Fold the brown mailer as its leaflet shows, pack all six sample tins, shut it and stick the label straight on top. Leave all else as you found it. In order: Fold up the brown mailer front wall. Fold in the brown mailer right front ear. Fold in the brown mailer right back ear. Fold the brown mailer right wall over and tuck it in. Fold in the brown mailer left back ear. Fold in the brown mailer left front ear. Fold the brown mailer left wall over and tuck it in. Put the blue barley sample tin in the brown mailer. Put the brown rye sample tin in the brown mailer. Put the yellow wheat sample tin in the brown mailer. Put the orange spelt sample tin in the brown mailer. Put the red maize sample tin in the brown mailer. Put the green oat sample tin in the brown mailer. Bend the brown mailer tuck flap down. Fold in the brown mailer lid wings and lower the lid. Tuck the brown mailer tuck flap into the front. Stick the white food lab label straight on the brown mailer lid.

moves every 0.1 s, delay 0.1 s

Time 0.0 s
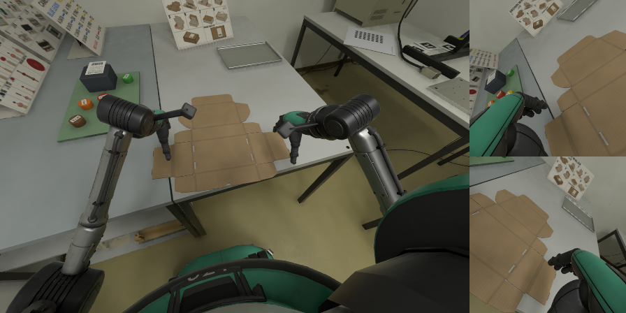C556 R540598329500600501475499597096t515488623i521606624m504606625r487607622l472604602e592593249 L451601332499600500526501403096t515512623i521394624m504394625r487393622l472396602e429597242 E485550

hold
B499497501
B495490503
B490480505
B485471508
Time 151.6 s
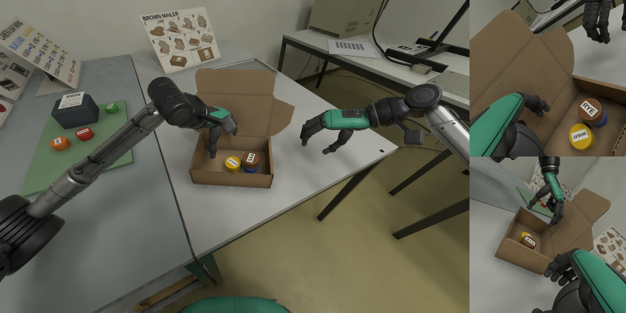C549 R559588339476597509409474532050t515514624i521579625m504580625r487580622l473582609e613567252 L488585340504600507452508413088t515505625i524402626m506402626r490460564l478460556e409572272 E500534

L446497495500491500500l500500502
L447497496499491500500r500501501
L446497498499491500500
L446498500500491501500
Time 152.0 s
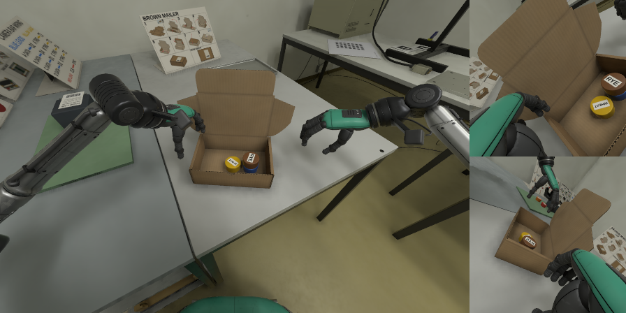C549 R559588339476597509409474532050t515514624i521579625m504580625r487580622l473582609e613567252 L466582338504600508463509407088t515505625i524402626m506402626r490460566l478461559e395569261 E500534

L446499501500491501500
L446499503499492500500e476479474
L446499507499492500500e479478476
L447499509500492500500
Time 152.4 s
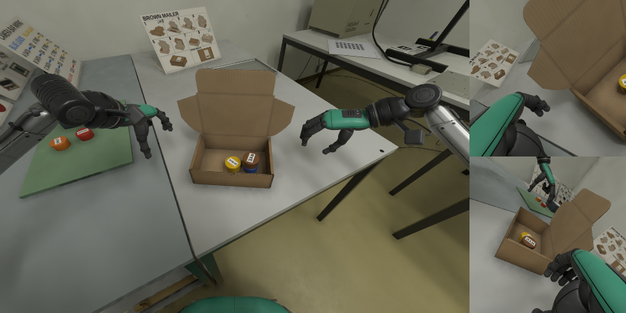C549 R559588339476597509409474532050t515514624i521579625m504580625r487580622l473582609e613567252 L443582338502600508475508403088t515505625i524402626m506402626r490460566l478461559e384563249 E500534

L448501511500492500500
L448501512500492500500
L448501513500492501500
L447500513500492501500
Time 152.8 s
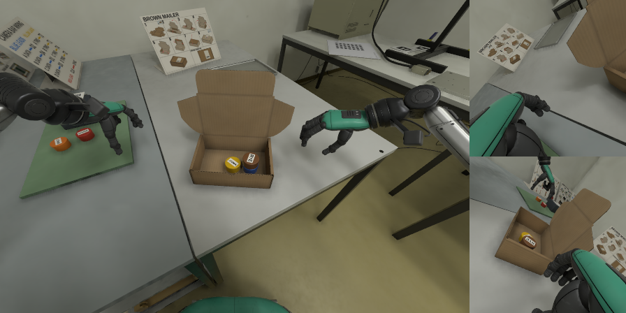C548 R559588339476597509409474532050t515514624i521579625m504580625r487580622l473582609e613567252 L421582343502600508486508401088t515505625i524402626m506402626r490460566l478461559e378556242 E500534

L448501512500492500500
L448501512500492500500
L448501513500492501500
L448500513501492501500
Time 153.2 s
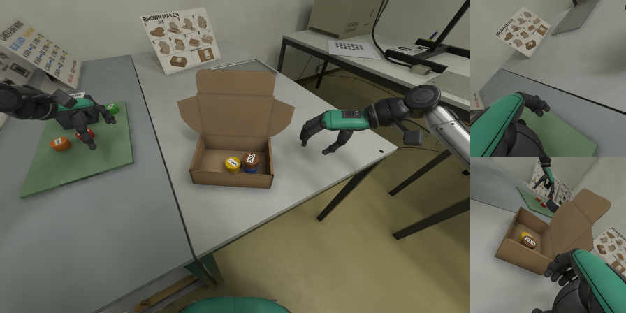C548 R559588339476597509409474532050t515514624i521579625m504580625r487580622l473582609e613567252 L399583348501600507498507400088t515505625i524402626m506402626r490460566l478461559e376553240 E500534

L448501513501492501500
L448501513500492501500
L448501513500492501500
L448501513500492501500
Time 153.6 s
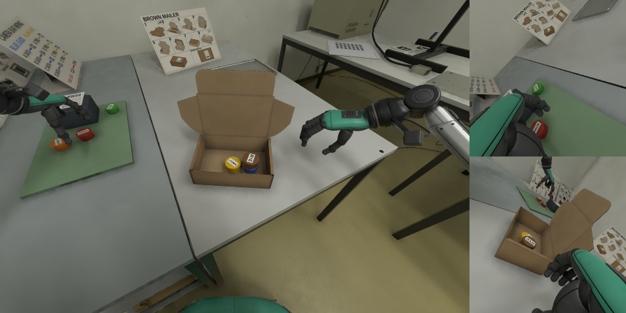C548 R559588339476597509409474532050t515514624i521579625m504580625r487580622l473582609e613567252 L377583354500600508509508401088t515505625i524402626m506402626r490460566l478461559e377554243 E500534

L448500513500492501500
L448500513501492501500
L448501513501492501500
L452501512500492501500
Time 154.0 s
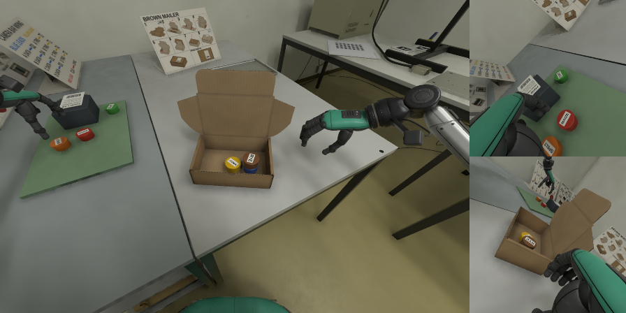C548 R559588339476597509409474532050t515514624i521579625m504580625r487580622l473582609e613567252 L355583359499600508520508402088t515505625i524402626m506402626r490460566l478461559e381554252 E500534

L470500508500495501500
hold
hold
L500499500
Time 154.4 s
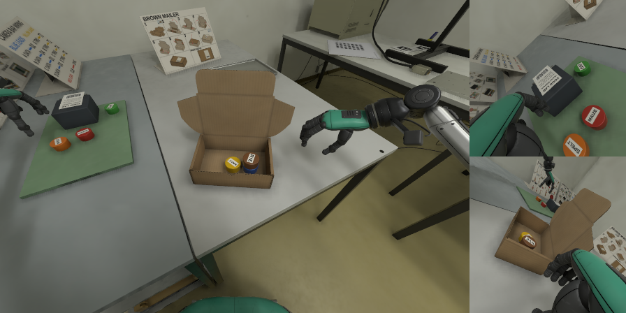C549 R559588339476597509409474532050t515514624i521579625m504580625r487580622l473582609e613567252 L341584362499600508527508404088t515505625i524402626m506402626r490460566l478461559e386551261 E500534

hold
hold
hold
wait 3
L501500500
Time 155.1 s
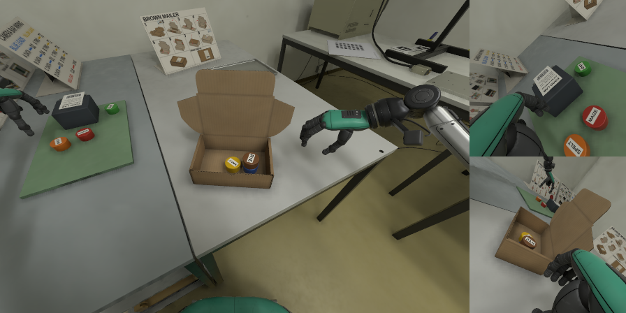C548 R559588339476597509409474532050t515514624i521579625m504580625r487580622l473582609e613567252 L341584362498600508527508404088t515505625i524402626m506402626r490460566l478461559e386551261 E500534

hold
L500499500
hold
L500510500t500495500i500505500m500505500
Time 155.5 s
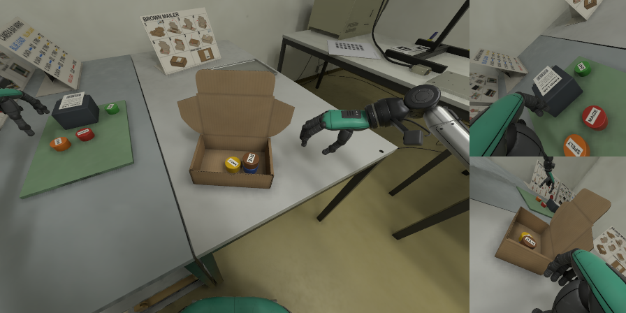C548 R559588339476597509409474532050t515514624i521579625m504580625r487580622l473582609e613567252 L341583362498600508527508404088t515505625i524402626m506402626r490460566l478461559e386551261 E500534

L501530499t500490500i500510500m500511500
L501544499t500489500i500511500m500512500
L501547499t500490500i500510500m500512500
L500539499t500490500i500511500m500512500
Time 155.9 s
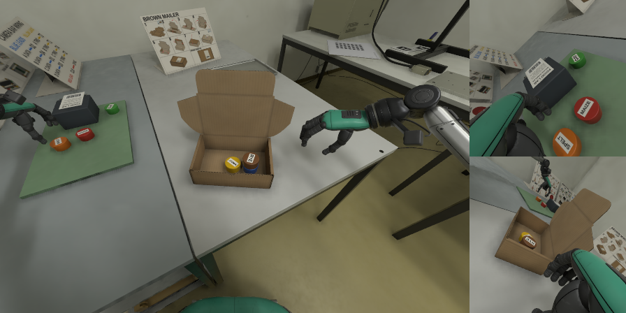C548 R559588339476597509409474532050t515514624i521579625m504580625r487580622l473582609e613567252 L342596362498600508527508404067t515495625i524412626m506413626r490460566l478461559e386555261 E500534

L500528499t500490500i500511500m500511500
L500516499t500491500i500505500m500505500
L500508500t500498500i500505500
L500504500t501491499i499506499m500507498r500500499
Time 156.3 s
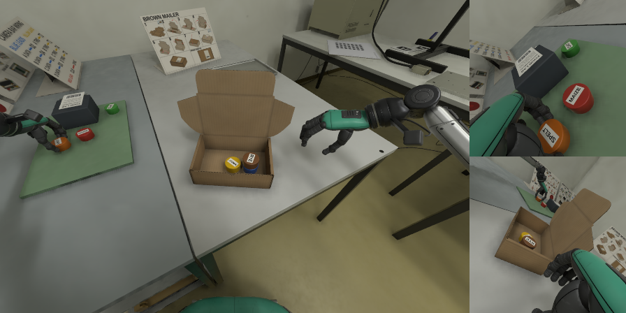C548 R559588339476597509409474532050t515514624i521579625m504580625r487580622l473582609e613567252 L342607362498600508527508404048t515485625i524422626m506423626r490460566l478461559e388559261 E500534

Lt502474494i499515497m500516495r500500497l501499498
Lt504459486i498521494m500522492
Lt503462488i498519495m500519493r500500497l501499497
Lt503465490i498519496m499520494r500500497
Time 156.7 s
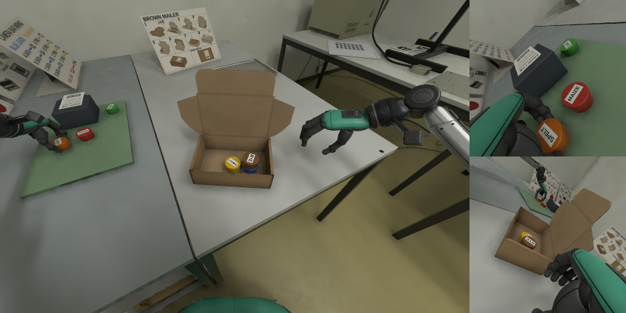C548 R559588339476597509409474532050t515514624i521579625m504580625r487580622l473582609e613567252 L342608362498600508527508404043t515483624i524425625m506425625r490460563l479460557e389559262 E500534

L500499500t502471493i498516497m499517496l500500498
L500487500t501478495i498513498m500514497r500500497l500500498
L500466500t501484497i499509499m501510498l500500498
L501448500t500488498i499507499m501508498r500500497l500499498e489484494
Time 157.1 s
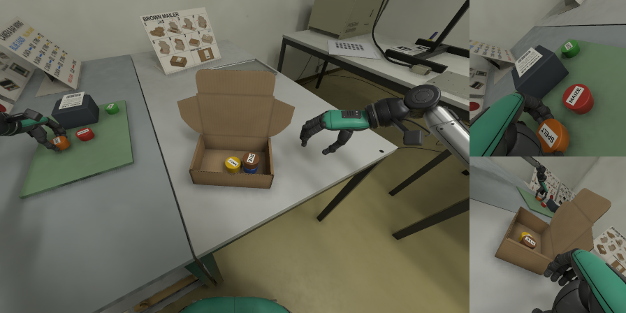C549 R559588339476597509409474532050t515514624i521579625m504580625r487580622l473582609e613567252 L342605362498600507527508404044t515485624i524426625m506426625r490460560l479460555e389559261 E500534

L503443499t500491499i499505499m500506499r500499497l500499498e489481496
L513452496500502500500t500493499i499503499m500505499l500499498
L531468493500505500500t500494500r499498499
L545484489500507500500t500489499i500504500
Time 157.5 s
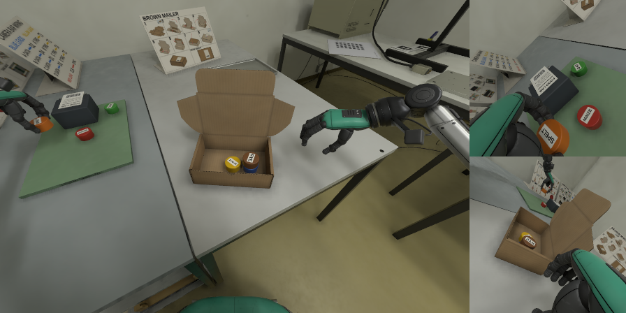C549 R559588339476597509409474532050t515514624i521579625m504580625r487580622l473582609e613567252 L346583361497600508526509404045t515486624i524426625m506426625r490459557l478459552e384552258 E500534

L553494487500509499500t501484498i500506499m500507498
L555499486499509499500t501478496i499509499m500510497
L555501486499509499500t501480496r500499499l500500499
L554500486500509499500t501483498i499508499m500509498
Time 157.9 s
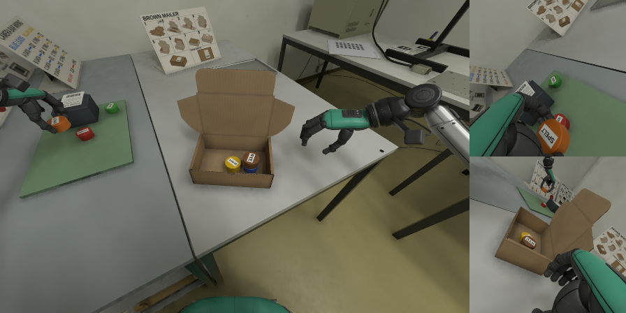C549 R559588339476597509409474532050t515514624i521579625m504580625r487580622l473582609e613567252 L367581356498600508514508401044t515485624i524426625m506426625r490458557l478459552e379553247 E500534

L555500486500509498500t501485498i499507499m500508498
L555500486500509498500t501487498i499506499m500507498
L555500487499509499500t501488498i499505499
L554500487499509499500t500489499i499504499m500506499l500499500e499498497
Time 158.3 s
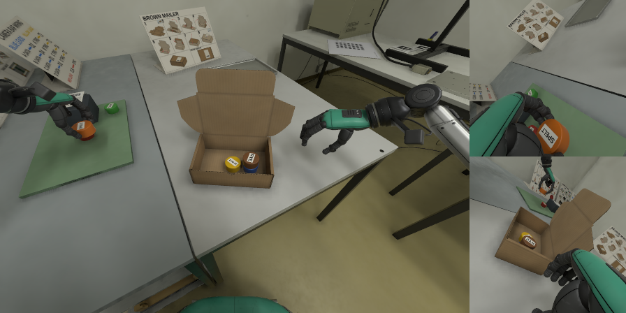C549 R559588339476597509409474532050t515514624i521579625m504580625r487580622l473582609e613567252 L390581350499600509502509400045t515486624i524426626m506426625r490457556l478459551e376552241 E500534

L554500487500509499500
L554500486500509499500t501486498i499505499m500507498
L555501486500509499500t501484498i499506499m500508498
L554500487500509500500
